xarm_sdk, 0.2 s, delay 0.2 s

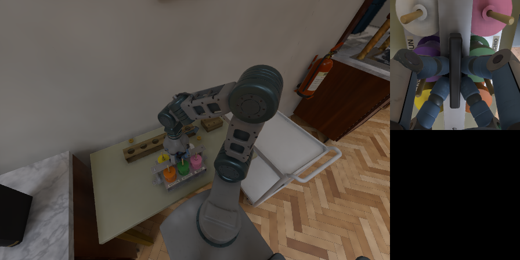R 367 9 137, -3 -1 -100, -70 71 1, 18, tips 0 -19 157, 19 0 157, 0 19 157, -19 0 156. Base. Camera 8 125 754, 57 -32 -76, -49 -87 0
arm.set_servo_cartesian([366.9, 8.5, 136.8, 179.2, -1.7, -135.3])
arm.set_gripper_position(98)
arm.move_thumb(0.0, -18.6, 156.5)
arm.move_index(19.2, 0.0, 157.2)
arm.move_middle(0.0, 18.8, 156.8)
arm.move_ring(-19.0, 0.0, 156.4)
base.move(0.0, 0.0, 0.0)

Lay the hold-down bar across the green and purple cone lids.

arm.set_servo_cartesian([366.5, 8.0, 133.0, 179.2, -1.6, -135.3])
arm.set_gripper_position(19)
arm.move_thumb(0.0, -4.6, 149.5)
arm.move_index(-4.8, 0.0, 143.2)
arm.move_middle(1.5, -3.2, 144.8)
arm.move_ring(2.4, 0.0, 143.5)
